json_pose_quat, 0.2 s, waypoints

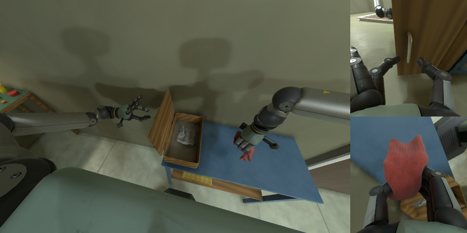R 456 -252 175, 0 -1 -100, -86 51 -1, 14, tips 0 -20 145, 23 10 146, 0 12 147, -23 10 147. L 482 260 245, 19 -98 1, 0 -1 -100, 34, tips 0 27 145, 23 -103 129, 0 -25 146, -23 -102 129. Base. Camera 128 19 728, 60 14 -79, 23 -97 0
{"right": {"position": [0.456, -0.252, 0.175], "rotation": [0.001, -0.495, 0.869, -0.003], "gripper": 0.014, "thumb": [0.000, -0.020, 0.145], "index": [0.023, 0.010, 0.146], "middle": [0.000, 0.012, 0.147], "ring": [-0.023, 0.010, 0.147]}, "left": {"position": [0.482, 0.260, 0.245], "rotation": [0.065, -0.068, 0.702, -0.706], "gripper": 0.034, "thumb": [0.000, 0.027, 0.145], "index": [0.023, -0.103, 0.129], "middle": [0.000, -0.025, 0.146], "ring": [-0.023, -0.102, 0.129]}, "base": [0.000, 0.000, 0.000]}

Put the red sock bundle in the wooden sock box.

{"right": {"position": [0.450, -0.212, 0.183], "rotation": [0.001, -0.534, 0.845, 0.000], "gripper": 0.011, "thumb": [0.000, -0.019, 0.145], "middle": [0.000, 0.011, 0.146], "ring": [-0.023, 0.009, 0.147]}, "left": {"rotation": [0.065, -0.067, 0.703, -0.705], "gripper": 0.035, "index": [0.023, -0.102, 0.129]}, "base": [0.000, 0.001, 0.000]}
